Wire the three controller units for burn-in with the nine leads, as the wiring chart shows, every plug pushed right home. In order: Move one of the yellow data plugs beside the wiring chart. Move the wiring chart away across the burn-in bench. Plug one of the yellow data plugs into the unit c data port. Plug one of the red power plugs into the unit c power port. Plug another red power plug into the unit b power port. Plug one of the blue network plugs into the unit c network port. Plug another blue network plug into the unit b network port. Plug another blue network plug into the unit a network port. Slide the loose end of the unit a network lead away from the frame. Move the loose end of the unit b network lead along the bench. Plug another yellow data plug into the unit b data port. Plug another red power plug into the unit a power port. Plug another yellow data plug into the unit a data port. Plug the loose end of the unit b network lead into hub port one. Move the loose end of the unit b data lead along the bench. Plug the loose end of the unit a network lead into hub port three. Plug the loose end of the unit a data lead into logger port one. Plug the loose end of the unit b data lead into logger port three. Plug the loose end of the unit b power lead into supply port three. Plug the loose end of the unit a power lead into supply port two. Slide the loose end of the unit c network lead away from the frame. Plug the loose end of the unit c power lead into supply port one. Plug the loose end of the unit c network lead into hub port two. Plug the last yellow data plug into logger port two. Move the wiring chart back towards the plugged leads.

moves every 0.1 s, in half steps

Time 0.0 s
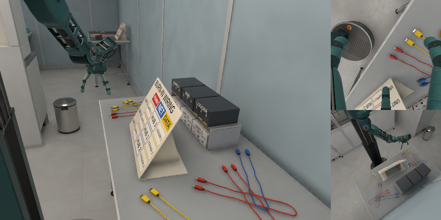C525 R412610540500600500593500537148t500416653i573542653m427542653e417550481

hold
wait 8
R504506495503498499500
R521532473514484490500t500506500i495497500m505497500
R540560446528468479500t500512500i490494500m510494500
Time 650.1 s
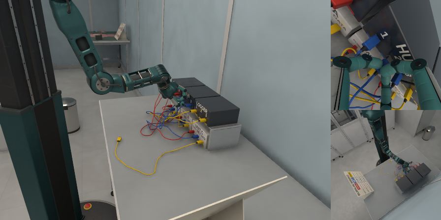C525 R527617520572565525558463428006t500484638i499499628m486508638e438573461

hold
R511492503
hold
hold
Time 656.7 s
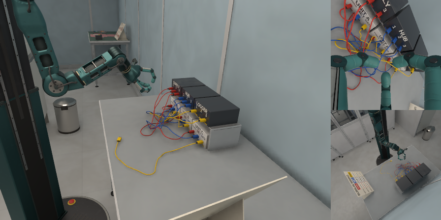C525 R486595513578558521550461423027t500478636i519511637m481511636e393576460

R495498498 B500500441
R498500496500502500500 B500500432
B500500426
R504500498 B500500422
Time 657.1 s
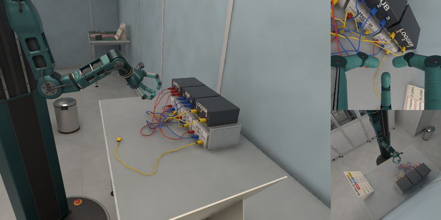C525 R493595488581558504533461414027t500478636i519511637m481511636e392576454

R502500499 B500500420
B500500420
B500500423
B500500429
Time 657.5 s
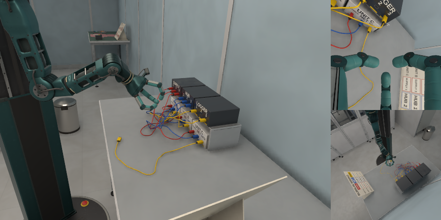C525 R496595458580558486512461409027t500478636i519511637m481511636e390576448

B500500436
B500500445
R502500501 B500500456
B500500469
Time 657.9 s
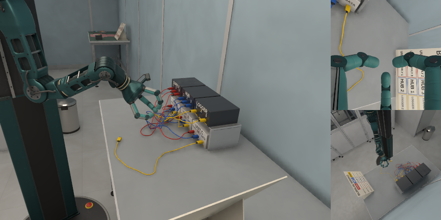C525 R495595438577558474499461408027t500478636i519511637m481511636e388576444

R500500503 B500500482
B502500494
R501500503 B510500503
B524500509
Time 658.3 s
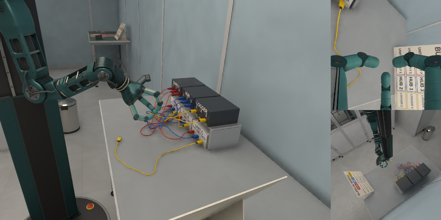C525 R495594435577558473497461408027t500478636i519511637m481511636e389576442

B539500512
B550501515
B558501518
B562501519
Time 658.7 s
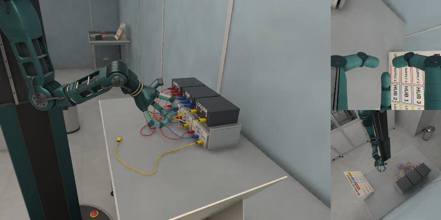C525 R510595424578558476501461408027t500478636i519511637m481511636e401576429

R502500501500498500500 B563501518
B559501518
B552501516
B542501512
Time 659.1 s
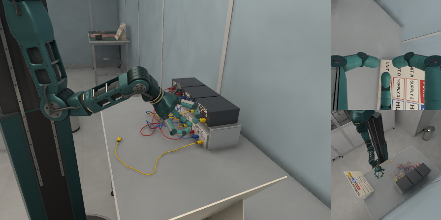C525 R527595413579558481507461408027t500478636i519511637m481511636e419576412

B529500508
B514500503
R492496506
hold
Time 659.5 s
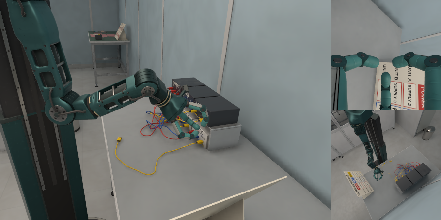C525 R531595410579558482508461408027t500478636i519511637m481511636e425576406

hold
hold
hold
hold
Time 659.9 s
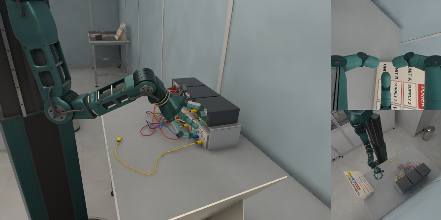C525 R531595411579558482507461408027t500478636i519511637m481511636e424576407

hold
hold
R458520530500476503500
R421544556501452508500
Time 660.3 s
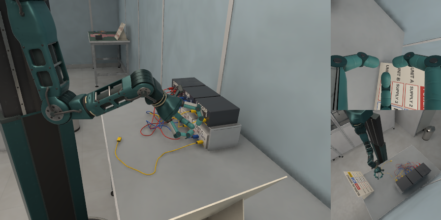C525 R525598415580560490518461410027t500478636i519511637m481511636e422577407

R402556566499442510500
R402556566499440510500
R402556569498440512500
R405556572498438512500
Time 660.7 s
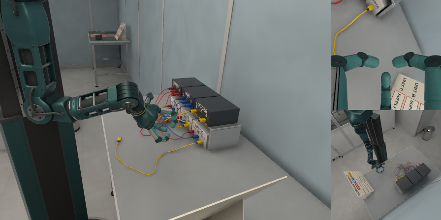C525 R505609430572565522556463426027t500478636i519511637m481511636e409577407

R407556573497438510500
R405556572494440510500
R405558569494440510500
R405556569492440509500
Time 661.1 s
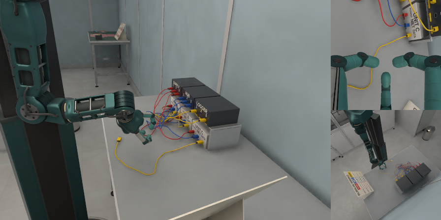C525 R485621445552571547584465459027t500478636i519511637m481511636e404577406

R406556570494440508500
R405556572492440506500
R408556571491440508500
R408554571489440507500
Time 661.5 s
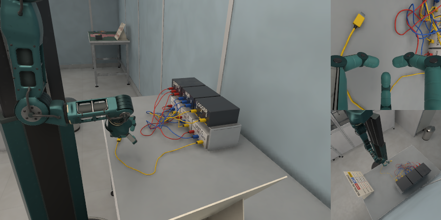C525 R464633460526577559595468500027t500478636i519511637m481511636e404576403

R408554571489440504500
R413552568490444502500
R444532544496464502500
hold
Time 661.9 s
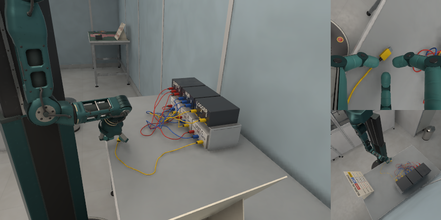C525 R448642472506580560590469532027t500478636i519511637m481511636e409577404

hold
hold
hold
hold
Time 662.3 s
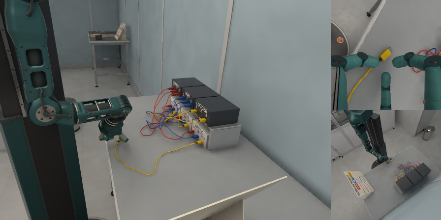C525 R449642471506580560590470532027t500478636i519511637m481511636e409577404

R502516513499496502500
R505532522499494502500
R504534527500494500500
R503526524500496500500
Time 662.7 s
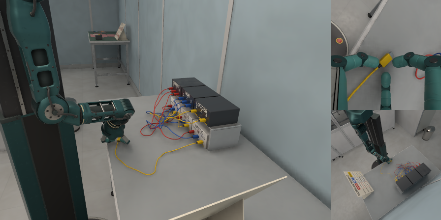C525 R449648476503580560589470535027t500478636i519511637m481511636e414577407

R502518520
R501514514
hold
hold
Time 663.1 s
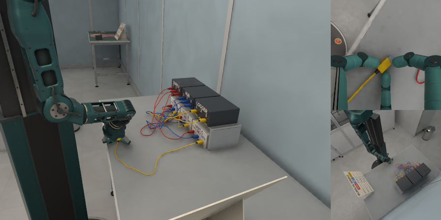C525 R449650478503580560589470536027t500478636i519511637m482511636e416577409

Rt500505500i495497499m504498500
hold
Rt500505500m504498501
R499502502t500504500i496498500m504498500
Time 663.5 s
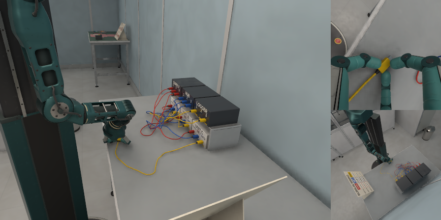C525 R450650478503580560589470536019t500482637i515508636m484509636e416577409

Rt500499500i496498500m499500500
hold
Ri496498500
Ri496498500
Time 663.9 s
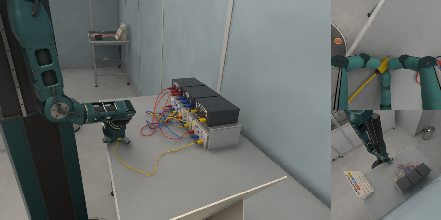C525 R449650478503580560589470536017t500481637i511506636m484509636e416577409

hold
Ri496498500
Ri496498500
Ri496498500
Rt500503499i498499498m502499499
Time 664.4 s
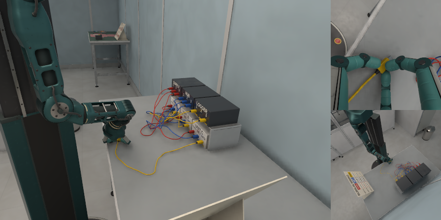C525 R449650478503580560589470536013t500481637i506503636m484509636e416577409

Rt500508496i493496494m508495495
Rt500511493i489494489m513492491
Rt500511493i489494490m515492490
Rt500512493i493496494
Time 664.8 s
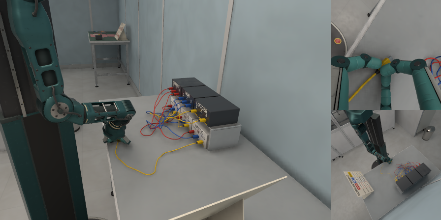C525 R449650478503580560589470536010t500483636i497498628m484509636e416577409

Ri497498499
Rt500512492i500500501
hold
hold
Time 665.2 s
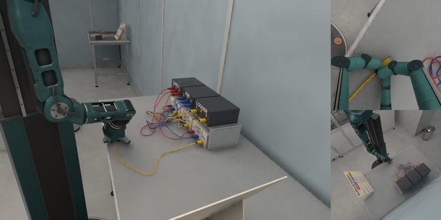C525 R449650478503580560589470536011t500483637i494497627m484509636e416577409

R502486501
R507468501
R519448503500508500500t500510493i501501502m514492491
R527434502500516500500t500507496i505503505m509495495
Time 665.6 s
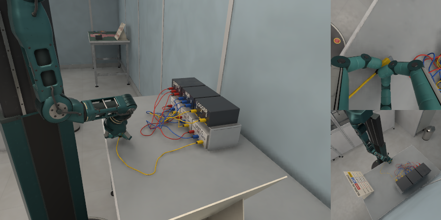C525 R452642479505580559590470532011t500483637i495497628m484509636e416577408

R538424501500524500500t500505496i506504505m508496495
R547420500498530499500t500507495i504502503m509495494
R555422500498534499500t500508495i500500499m511494493
R562428498500536500500t500509494i497498497m512493491
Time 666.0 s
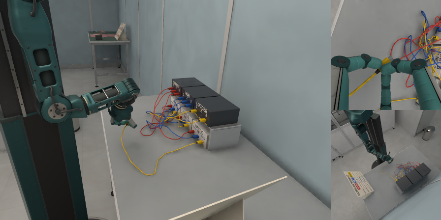C525 R463626478518581556595470512008t500483637i499499631m484509637e416577408

R570436494500536500500t500510493i496498496m514493490
R575444493500536500500t500507496i501500501m510495494
R579446491500538500500t500505496i503502503m508496495
R582450491501538498500m508496495
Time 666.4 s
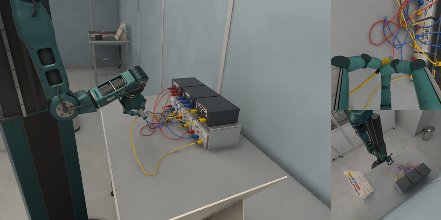C525 R479614477532581549595470487008t500483637i499499631m484509637e421577412

R583456492501540498500m508496495
R586462494500542500500m508496495
R590474495500542500500
R595486497500542500500
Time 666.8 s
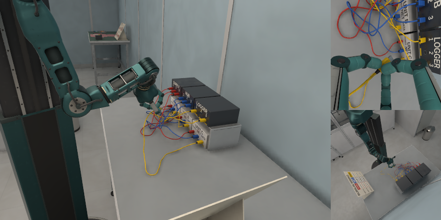C525 R498607475545581538587471459007t500483637i500500632m484509637e430575416

R595494497501544498500t500506496m509496494
R593498498500542497500t500507495i498499498m510495493
R583508505498532499500t500508495i497498497m512494492
R575518511500520500500t500509494i496498496m513493491
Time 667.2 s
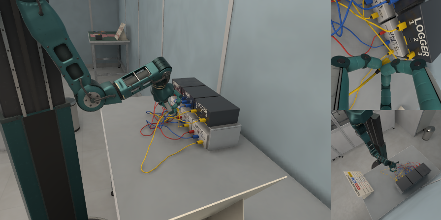C525 R516608475553581524573470438008t500483637i498499630m484509637e440572420

R566526514501514498500t500510493i496498496m515493489
R564530515500512497500t500512492i496498497m516492488
R557528517498508499500m516492488
R550524516500504500500m516492488
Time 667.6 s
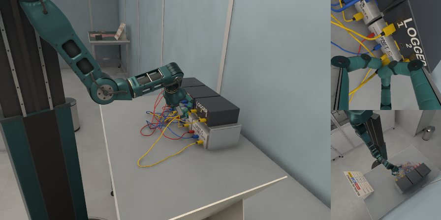C525 R529614479556581520568470433011t500483637i494497627m484509637e449567425

R542520515m516492488
R535516511
R520508507
Rt500510493i502501502m514493490
